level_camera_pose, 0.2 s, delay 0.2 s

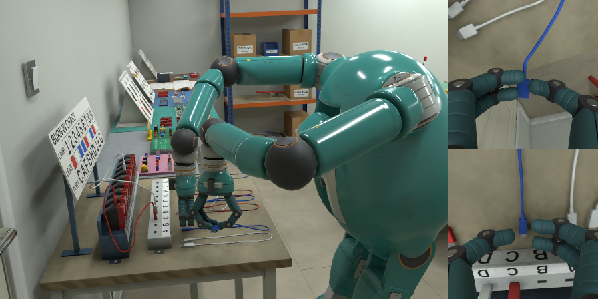R -127 563 1183, -3 100 -1, 8 -1 -100, 18, tips 0 -18 130, 12 17 130, -12 17 131. L -39 506 1023, -3 99 -12, 96 -1 -28, 7, tips 0 14 130, 12 -7 130, -12 -13 131. Base. Camera 587, -1 29 96, 100 4 0
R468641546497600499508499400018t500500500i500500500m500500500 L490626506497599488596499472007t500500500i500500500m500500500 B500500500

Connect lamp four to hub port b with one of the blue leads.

R469647546497600499507499400019 L490626506497599488596499472000t500485491i500511494m500512494
